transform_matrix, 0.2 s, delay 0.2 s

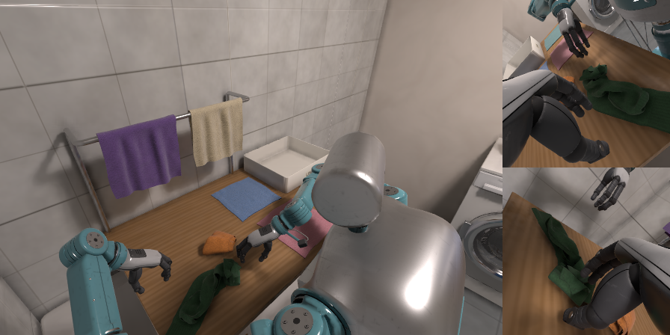R 402 37 71, 16 22 -96, 57 77 28, 50, tips 15 15 125, 21 79 125, 4 79 125. L 517 318 143, 0 1 -100, 18 98 1, 50, tips 15 -14 124, 21 -79 126, 4 -79 125. Base. Camera 30 456 762, 57 -64 -51, -75 -66 -1
right matrix: -0.805 0.572 0.161 0.402 0.594 0.773 0.224 0.037 0.004 0.276 -0.961 0.071; gripper: 0.050; thumb: 0.015 0.015 0.125; index: 0.021 0.079 0.125; middle: 0.004 0.079 0.125
left matrix: -0.984 0.179 -0.003 0.517 0.179 0.984 0.006 0.318 0.004 0.005 -1.000 0.143; gripper: 0.050; thumb: 0.015 -0.014 0.124; index: 0.021 -0.079 0.126; middle: 0.004 -0.079 0.125
base: 0.000 0.000 0.000

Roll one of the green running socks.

right matrix: -0.814 0.556 0.168 0.410 0.581 0.778 0.240 0.048 0.003 0.293 -0.956 0.069; thumb: 0.015 0.014 0.125; index: 0.021 0.080 0.126; middle: 0.004 0.080 0.125
left matrix: -0.984 0.179 -0.004 0.517 0.179 0.984 0.006 0.318 0.005 0.005 -1.000 0.143; index: 0.021 -0.080 0.125
